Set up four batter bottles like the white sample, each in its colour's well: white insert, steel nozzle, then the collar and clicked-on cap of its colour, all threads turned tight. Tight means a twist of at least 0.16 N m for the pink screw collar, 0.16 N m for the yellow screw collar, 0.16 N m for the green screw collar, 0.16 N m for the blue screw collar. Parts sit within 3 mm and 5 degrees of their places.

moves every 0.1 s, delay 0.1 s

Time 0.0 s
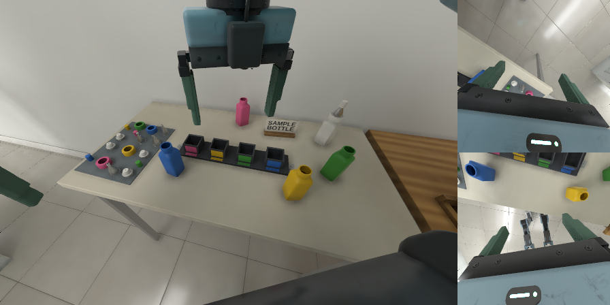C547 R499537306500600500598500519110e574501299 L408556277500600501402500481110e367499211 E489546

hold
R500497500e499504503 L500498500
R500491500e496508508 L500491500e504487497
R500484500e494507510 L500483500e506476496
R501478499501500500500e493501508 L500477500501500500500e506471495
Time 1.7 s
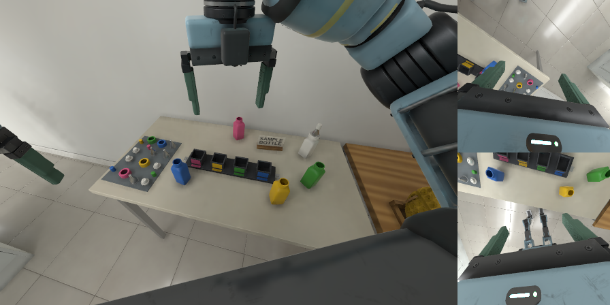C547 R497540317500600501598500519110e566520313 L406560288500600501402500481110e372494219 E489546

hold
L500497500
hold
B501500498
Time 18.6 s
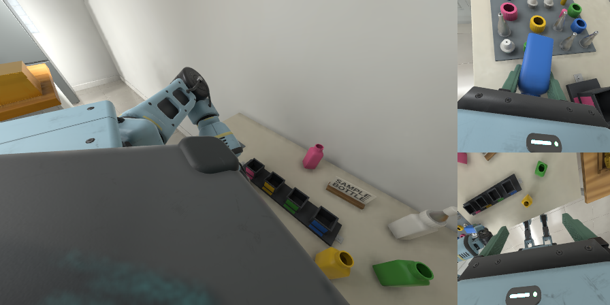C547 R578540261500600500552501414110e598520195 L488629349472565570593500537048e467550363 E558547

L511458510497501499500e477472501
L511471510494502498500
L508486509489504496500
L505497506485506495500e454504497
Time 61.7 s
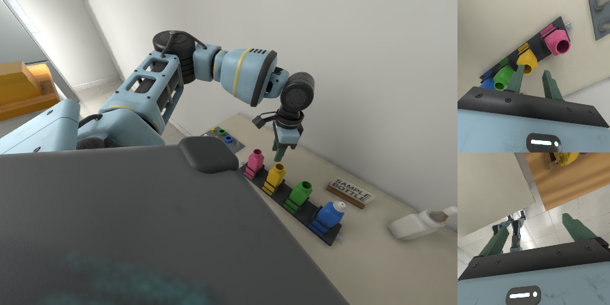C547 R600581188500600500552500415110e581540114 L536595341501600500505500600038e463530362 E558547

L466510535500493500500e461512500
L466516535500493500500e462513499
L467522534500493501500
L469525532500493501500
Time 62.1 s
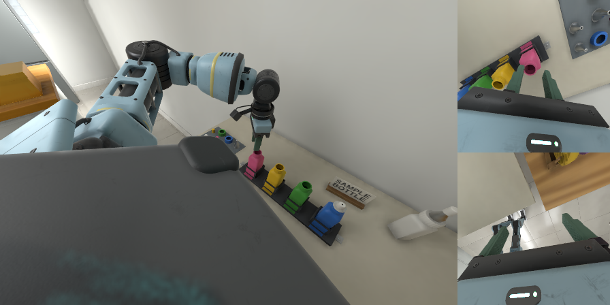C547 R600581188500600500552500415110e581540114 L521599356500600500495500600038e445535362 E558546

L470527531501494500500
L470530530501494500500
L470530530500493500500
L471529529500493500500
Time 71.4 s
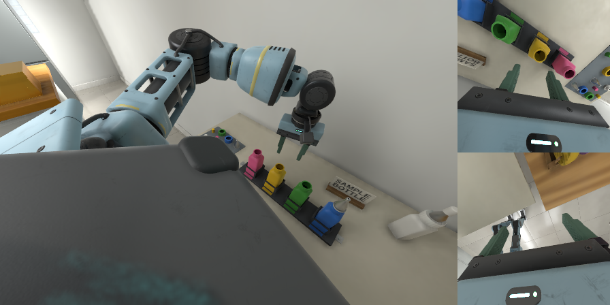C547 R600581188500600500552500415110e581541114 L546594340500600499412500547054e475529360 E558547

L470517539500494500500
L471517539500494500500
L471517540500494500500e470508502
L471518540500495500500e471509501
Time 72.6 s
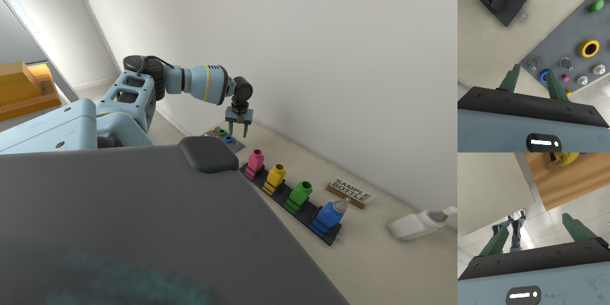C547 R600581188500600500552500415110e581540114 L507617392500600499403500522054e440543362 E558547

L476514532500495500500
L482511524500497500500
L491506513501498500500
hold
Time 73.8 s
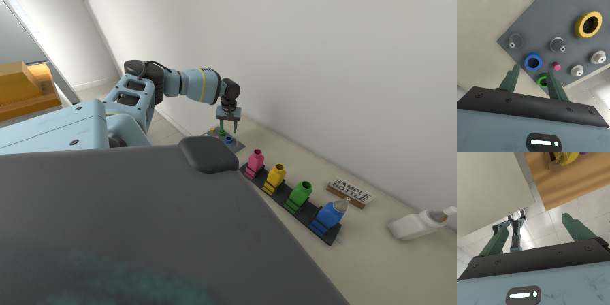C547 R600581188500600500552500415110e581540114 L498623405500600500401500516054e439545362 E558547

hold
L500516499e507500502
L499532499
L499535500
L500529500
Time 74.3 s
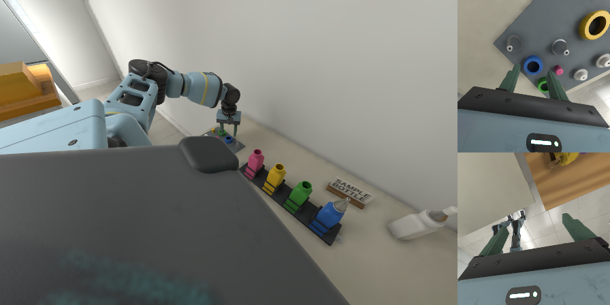C547 R600581188500600500552500415110e581540115 L498630405500600500401500516054e441546362 E558547

L500517500
hold
hold
hold
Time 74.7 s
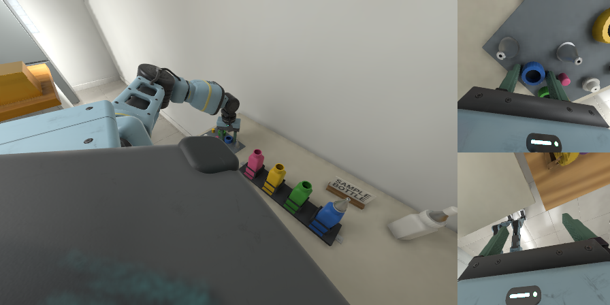C547 R600581188500600500552500415110e581540114 L498638405500600500401500515054e444549363 E558547

hold
hold
L500500500500500500482
hold
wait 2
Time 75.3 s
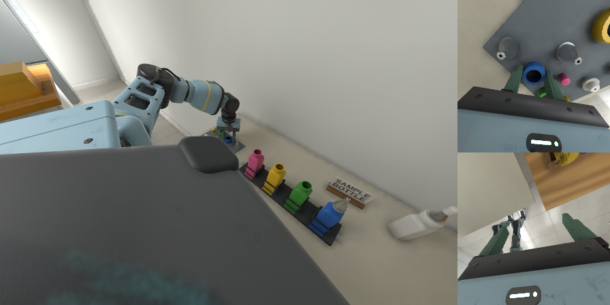C547 R600581188500600500552500415110e581540114 L498638405500600500401500515043e444549363 E558547

L501490499
L503473497500500500491
L508460490500499500500
L515458480500497500500
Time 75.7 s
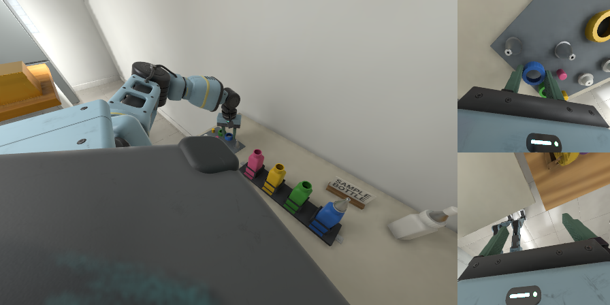C547 R600581188500600500552500415110e581540114 L499630404500600500401500515042e442547362 E558547

L523462471500496500500
L527471464499494501500e505490501
L530477460499493501500e511490502
L531479459500493500500e513490502
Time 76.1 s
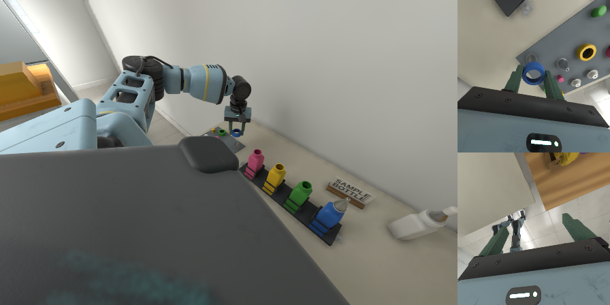C547 R600581188500600500552500415110e581540114 L509615390500600500400500508042e440543362 E558547

L531479459500494499500e515490502
L531479459500493499500
L530479459500493500500
L531479459500493500500
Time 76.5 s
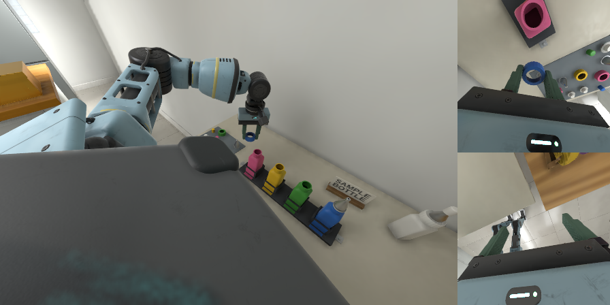C547 R600581188500600500552500415110e581540114 L522606372500600500400500497042e446538363 E558547

L531479458499493500500e528487500
L531479459499493500500e532483498
L531479459500494500500
L530481459500494500500
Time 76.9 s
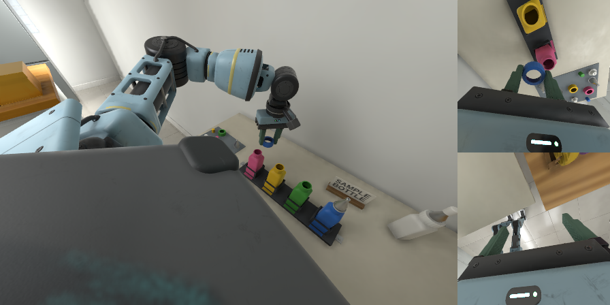C547 R600581188500600500552500415110e581540114 L538595351499600500401499486042e463531362 E558547

L531483458500493499500
L532486458500493499500e539487490
L532490457500493500500e541487487
L533494456499493500500e543489484
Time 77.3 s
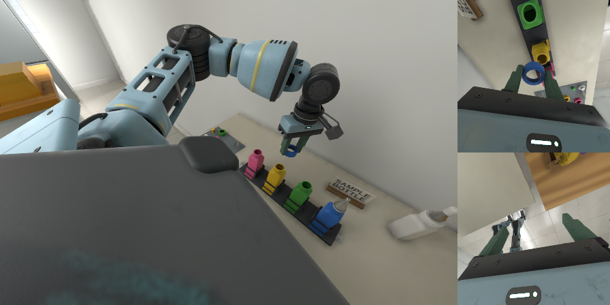C547 R600581188500600500552500415110e582540114 L550589335500600500403500477042e475527359 E558547

L534498455499494499500
L533501456500494499500
L533502456500493500500
L533504455500493500500e543498472
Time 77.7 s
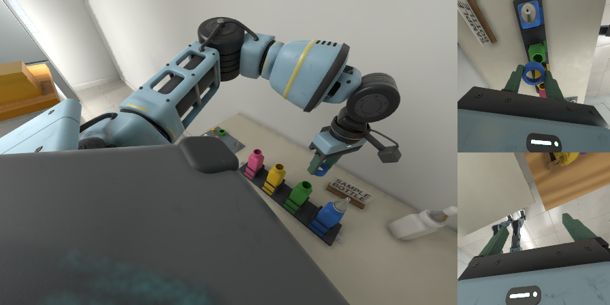C547 R600581188500600500552500415110e581540114 L566588313499600500406499466042e499524348 E558547

L530504459500494499500e537497472
L524503467500495499500
L516502479
L507500491500499499500
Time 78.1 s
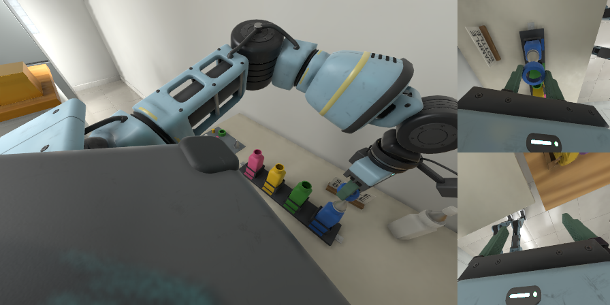C547 R600582188500600500552500415110e581540115 L576590299500600500409500459042e510523340 E558547

hold
hold
hold
hold
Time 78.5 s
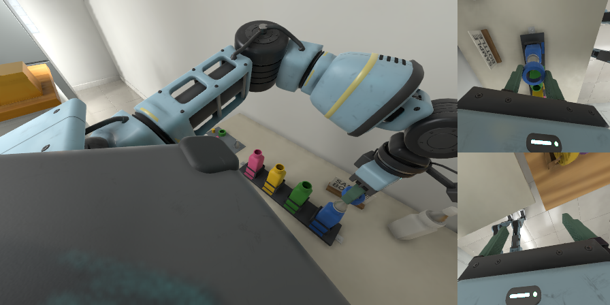C547 R600581188500600500552500415110e582540114 L577590298500600500409500459042e512524338 E558547

L501516500
L501531500
L501533500
L501525500
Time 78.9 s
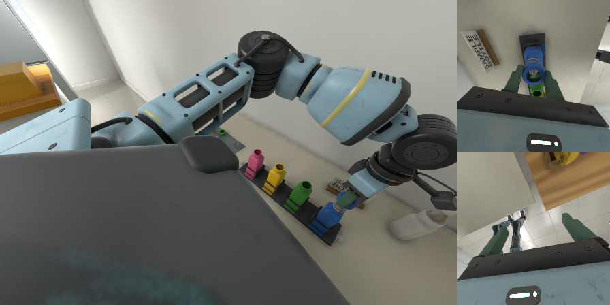C547 R600581188500600500552500415110e581540114 L577600298500600500409500459042e514529338 E558547

L500519500e503507499
L499515499
L500508499
hold
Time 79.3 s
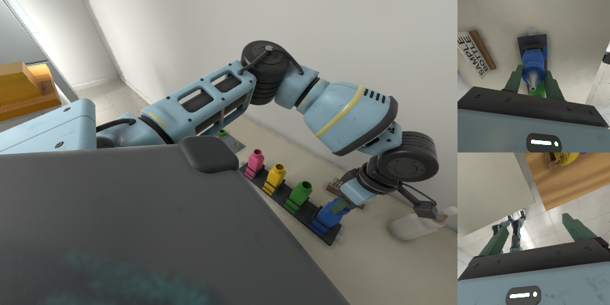C547 R600581188500600500552500415110e582540115 L577606298500600500409500459042e515531338 E558547

L500504500
hold
L500504500500504500500
L500504500500523500500
L500504500499544501500
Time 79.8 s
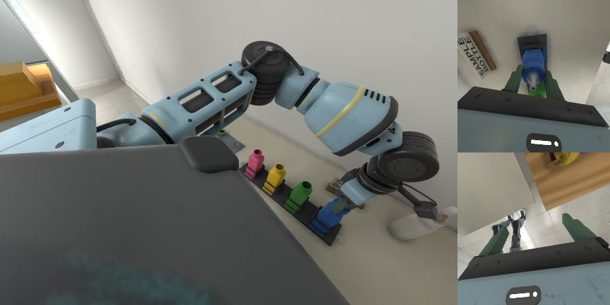C547 R600581188500600500552500415110e582540115 L578606298500600500408500461042e515532338 E558547

L500504500499553501500e499506502
L500504500500555500500e500504501
L500504500500556500500e500505501
L500504500499557500500e499506502
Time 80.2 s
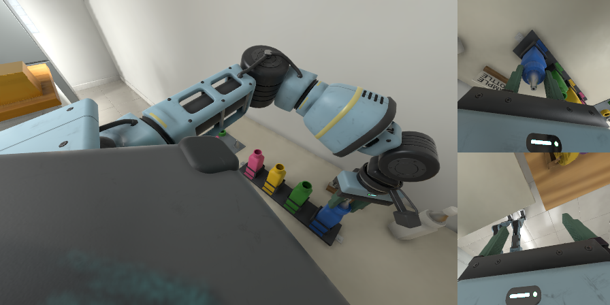C547 R600581188500600500552500415110e582540114 L578606298500600500405500531042e515533338 E558547

L500504500499556501500e500506501
L500503499499556501500e500507501
L500503499499556500500
L500503500499556500500
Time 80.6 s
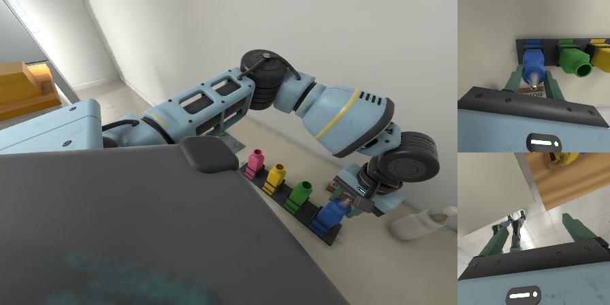C547 R600581188500600500552500415110e582540114 L577606298500600500460499592042e515535339 E558547

L500503499499556500500e500504501
L500503499499556501500
L500503499500556501500
L500503499499556500500e500504501
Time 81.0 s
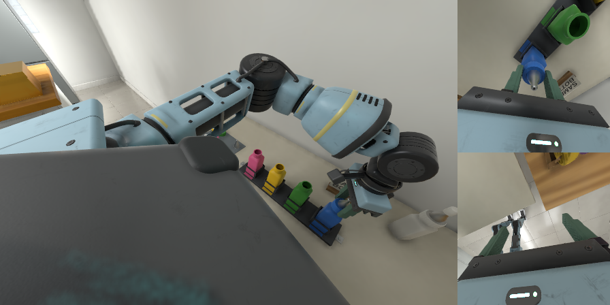C547 R600581188500600500552500415110e582540114 L577606298500600501541499591042e515537339 E558547

L500503499499556501500
L500503499499556501500
L500503499499556501500e499504501
L500503499499556501500
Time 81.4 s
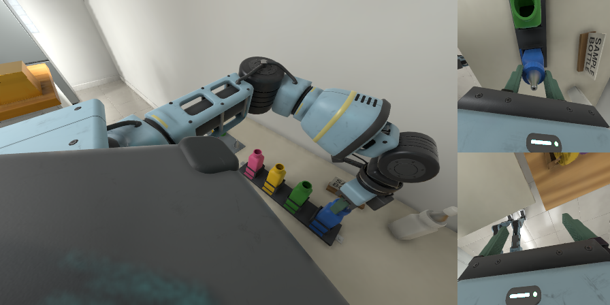C547 R600581188500600500552500415110e581540114 L577606298500600501595500531042e514539339 E558547

L500503499499556500500
L499503499499556500500e499503501
L499503499499556501500
L500503499500556501500
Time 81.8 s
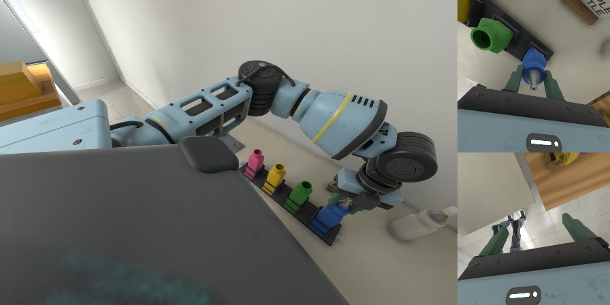C547 R600581188500600500552500415110e582540114 L578606298501600500581500442042e514540340 E558547

L500503499500556501500e500503500
L499503499499556501500
L499503500499556501500
L499503500499552500500e500502501
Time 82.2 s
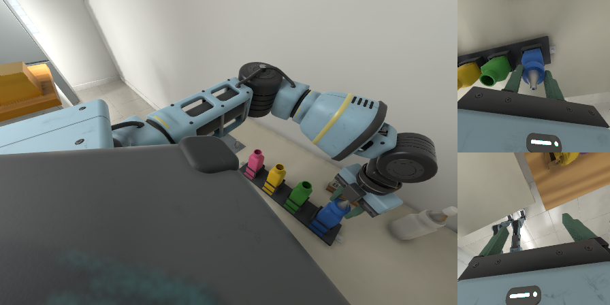C547 R600581188500600500552500415110e582540115 L578606298500600500522500402042e514541340 E558547

L499503500500533500500
hold
hold
L500502500
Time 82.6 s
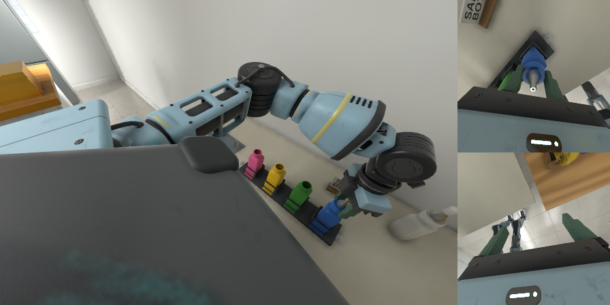C547 R600581188500600500552500415110e581540115 L577606298501600500473500404042e514541340 E558547

L500502500500497501510
L500502500500477500500
L500501500500456500500
L500500500500447500500e499497500
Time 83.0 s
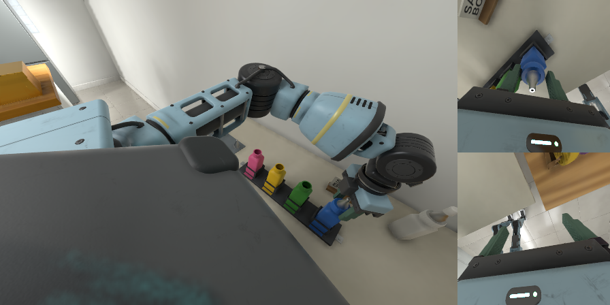C547 R600581188500600500552500415110e581540114 L577607298500600500487500401052e514541340 E558547

L500500500501445500500
L500499500501445499500
L500500500500445500500e500497500
L500500500500445500500
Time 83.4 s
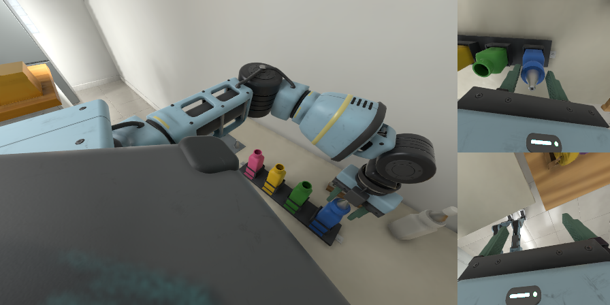C547 R600581188500600500552500415110e581540115 L577607298500600500563500422052e514541340 E558547

L500500500500445500500
L500500500500445500500e501497499
L500500500501445500500
L500499500501445500500e500494499
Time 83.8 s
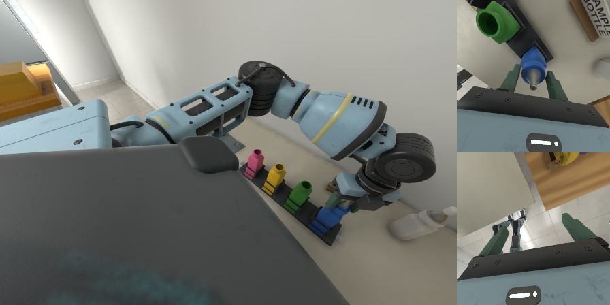C547 R600581188500600500552500415110e581540114 L577607298500600500600500495052e514540340 E558547

L500500500500445499500
L500500500500445499500
L499500500500445500500e501497499
L500500500500445500500
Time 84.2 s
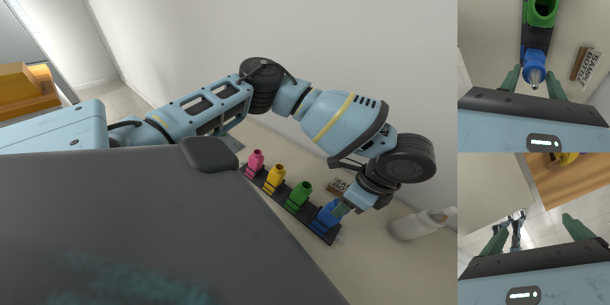C547 R600581188500600500552500415110e581540114 L577607298500600500571500570052e514539339 E558547

L500500500500445500500e500494499
L500500500500445500500
L500499501501445500500
L500500500500445500500e501497499
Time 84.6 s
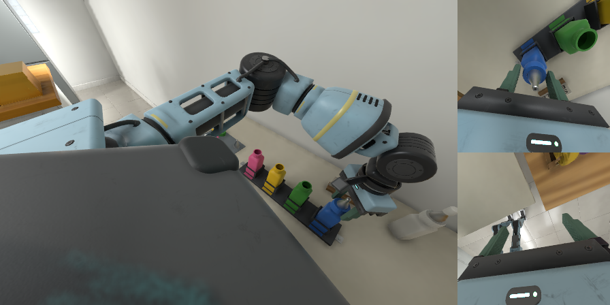C547 R600581188500600500552500415110e581540114 L577606298500600500496500600052e514536339 E558547

L500500500500444499500
L500500500500445500500
L500500500500445500500e501494498
L500500500501445500500
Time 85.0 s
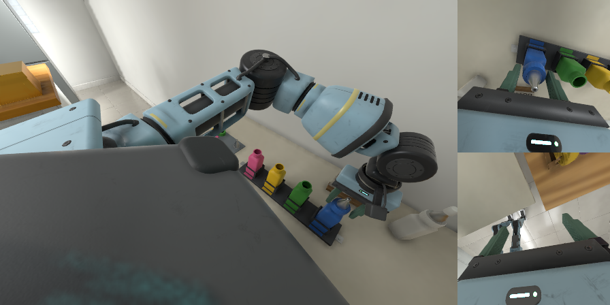C547 R600581188500600500552500415110e581540114 L577606298500600500423500564052e514535339 E558547

L500499499501453500484
L500500500500491500500
L500500500499532500500e499502501
L500501500499551500500
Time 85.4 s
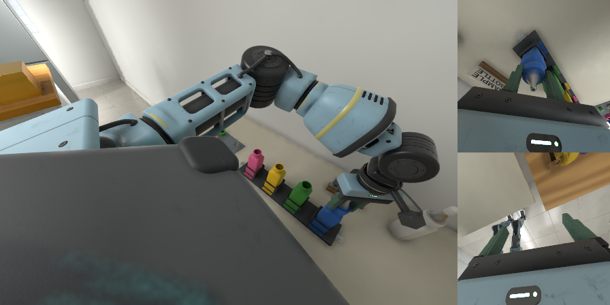C547 R600581188500600500552500415110e581540114 L577606298499600500401499515043e515534338 E558547

L500501500500555500500
L500501500500555500490e500504501
L501501500499555500500
L501501500499555500500e499502501
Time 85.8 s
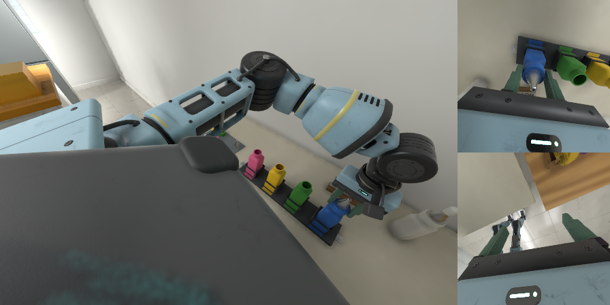C547 R600581188500600500552500415110e581540114 L577606298500600500442499581043e515536339 E558547

L501501499499555500500
L501501499500555500500
L501501499500555500500
L500501499499555500500e500504501
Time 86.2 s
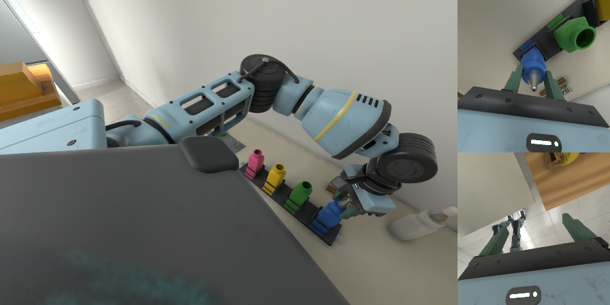C547 R600581188500600500552500415110e582540114 L577606298500600501521499598043e515537339 E558547

L500501499499555500500
L500501500499555500500e499502501
L501501500499555501500
L501501500499555501500
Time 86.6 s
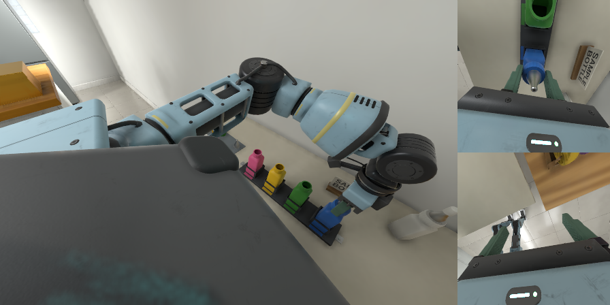C547 R600581188500600500552500415110e581540114 L577607298500600501586499551043e514539339 E558547

L500501499499554500500e500503501
L500501499499555500500
L500501499499555500500e499502501
L500501499499555500500
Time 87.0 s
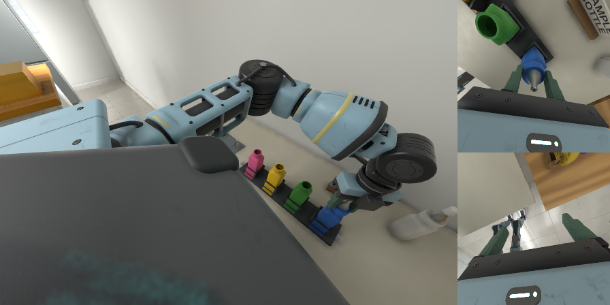C547 R600581188500600500552500415110e581540114 L577606298500600500596500471043e514540340 E558547

L500501499500555500500
L500502500500555500500e499501501
L500502500499555500500
L500502500499555501500
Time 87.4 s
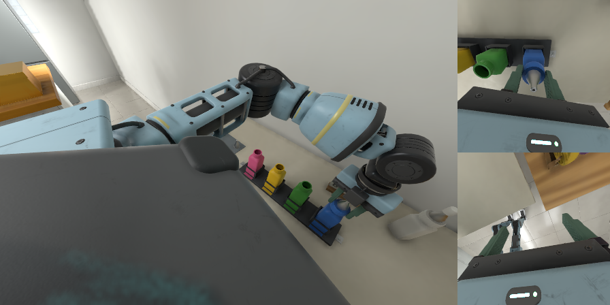C547 R600581188500600500552500415110e582540114 L578607298500600500543500410043e514541340 E558547

L500502500500551500500e500502500
L500501500500532500500
L500501500500512500500
hold
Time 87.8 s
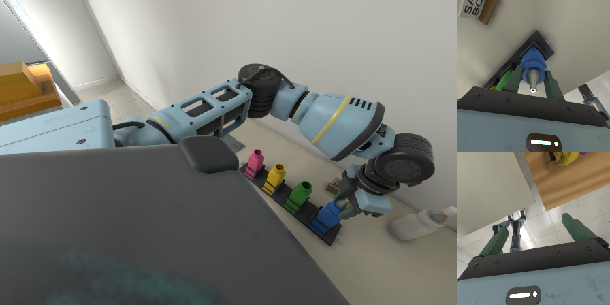C547 R600581188500600500552500415110e582540115 L578607298500600500476500403043e514542340 E558547

hold
L500501500500476500510
L500501500500453500509e500499500
L500501500501445500500
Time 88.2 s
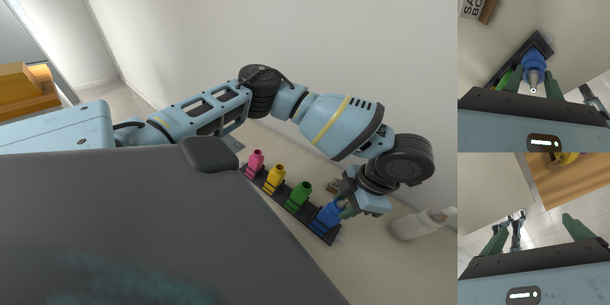C547 R600581188500600500552500415110e582540115 L578607298500600499487499401044e514542340 E558547

L500499500501444499500e501496499
L500500500500445499500
L500500500500445500500
L500500500500445500500e501497499
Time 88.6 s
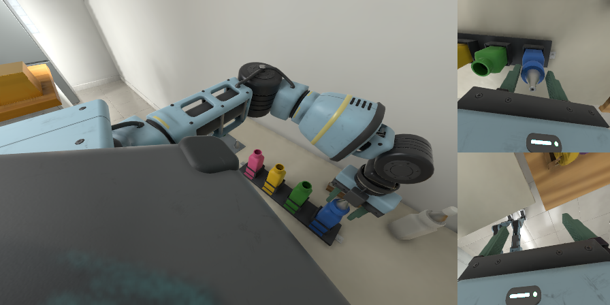C547 R600581188500600500552500415110e582540115 L578607298501600500565499424052e514541340 E558547

L500500500501445500500
L500500500501445500500e501496499
L500500500500445500500
L500499500500445500500e499495500
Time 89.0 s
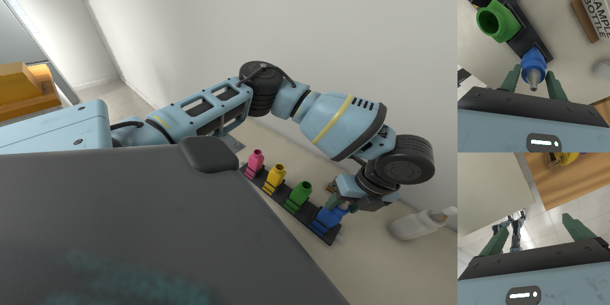C547 R600581188500600500552500415110e581540114 L577607298500600501600500497052e514540339 E558546

L500500501500444500500
L500500500501445499500
L500501500500445500500e501497499
L500499500500445500500
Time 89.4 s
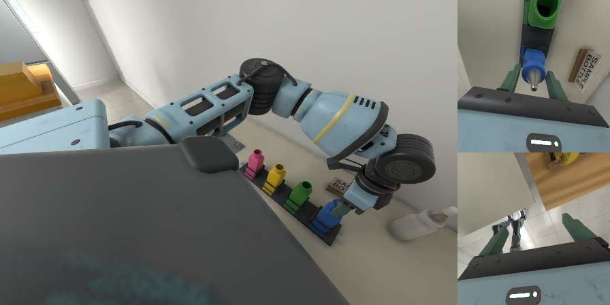C547 R600581188500600500552500415110e581540114 L577607298500600501562500579052e515538339 E558547

L500499500500445500500
L500500500501445499500e500496499
L500500500501445499500
L500500500500445500500e500495499
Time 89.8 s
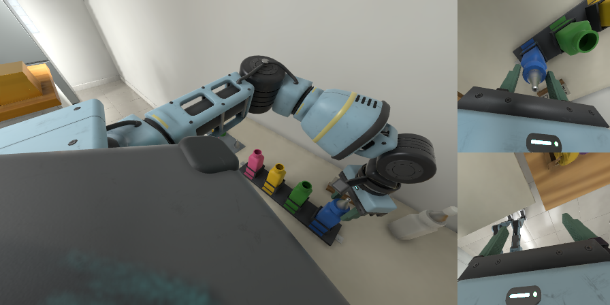C547 R600581188500600500552500415110e581540114 L577607298500600500493500600052e515537339 E558547

L499501500500445500500
L500500500500445499500
L500500499500445499500e501496499
L500500500500445500500
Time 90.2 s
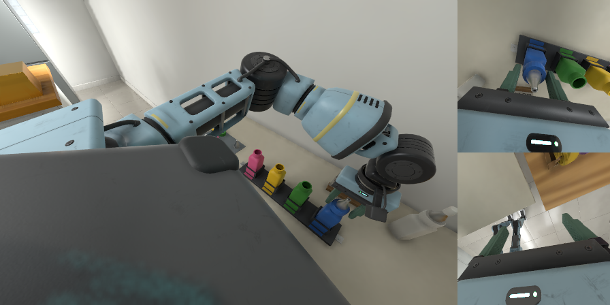C547 R600581188500600500552500415110e582541114 L577607298500600500416500554052e515535339 E558546

L500499500500452500484e501494498
L500499500500491500500
L500500500500533500500
L500501500499551500500e500505501
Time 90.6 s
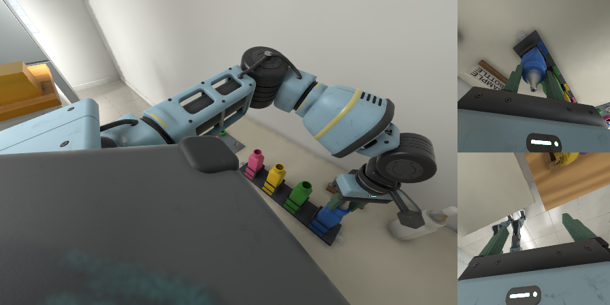C547 R600581188500600500552500415110e581540114 L577607298500600500401500513043e515534338 E558547

L500501500499555500500
L500501500500555500500
L500501499500555500490e501503500
L501501500500555501500
